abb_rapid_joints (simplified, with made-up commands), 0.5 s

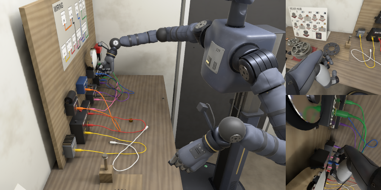R joints 56 63 -62 70 104 -56 120, 640 -405 172, 61 74 -29, -9 -30 -95, 0, tips 15 36 106, 19 56 109, 7 45 63, -11 43 56, -22 42 50. L joints -22 42 36 130 65 -81 41, 381 359 192, 4 -53 -84, -92 -34 17, 10, tips 18 -29 107, 17 -65 108, 7 -43 74, -10 -40 66, -21 -39 59. Torso joints 754. Base. Camera 621 895 781, -17 -84 -51, -98 19 1
T_ROB_R: MoveAbsJ [56.2,63.0,-61.7,70.2,103.7,-56.1,119.9], v10, fine, tool0;
T_ROB_R: g_MoveTo 0.0;
T_ROB_R: Set_thumb [14.6,35.8,105.7];
T_ROB_R: Set_index [19.3,56.4,109.0];
T_ROB_R: Set_middle [6.5,45.0,62.6];
T_ROB_R: Set_ring [-10.5,43.1,55.9];
T_ROB_R: Set_little [-21.8,41.6,50.5];
T_ROB_L: MoveAbsJ [-22.2,41.7,35.5,130.0,64.5,-81.0,41.1], v10, fine, tool0;
T_ROB_L: g_MoveTo 10.4;
T_ROB_L: Set_thumb [17.6,-28.7,106.5];
T_ROB_L: Set_index [17.4,-65.1,107.8];
T_ROB_L: Set_middle [6.5,-43.2,73.7];
T_ROB_L: Set_ring [-9.7,-40.4,66.3];
T_ROB_L: Set_little [-21.4,-39.0,59.5];
Set_torso [753.5];
Set_base [0.0,0.0,0.0];

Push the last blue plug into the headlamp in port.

T_ROB_R: MoveAbsJ [58.4,58.9,-61.3,63.6,103.3,-58.2,117.5], v60, fine, tool0;
T_ROB_R: Set_thumb [21.0,54.7,93.8];
T_ROB_R: Set_index [23.3,36.3,94.0];
T_ROB_R: Set_middle [6.5,44.2,63.3];
T_ROB_R: Set_ring [-10.8,43.3,55.8];
T_ROB_R: Set_little [-21.3,41.6,50.4];
T_ROB_L: MoveAbsJ [-21.6,42.1,34.6,129.6,64.2,-80.9,41.5], v10, fine, tool0;
T_ROB_L: g_MoveTo 10.2;
T_ROB_L: Set_thumb [17.6,-28.4,106.4];
T_ROB_L: Set_index [17.1,-64.8,107.8];
T_ROB_L: Set_middle [6.5,-43.5,73.7];
T_ROB_L: Set_ring [-9.8,-40.6,66.5];
T_ROB_L: Set_little [-21.2,-39.0,59.7];
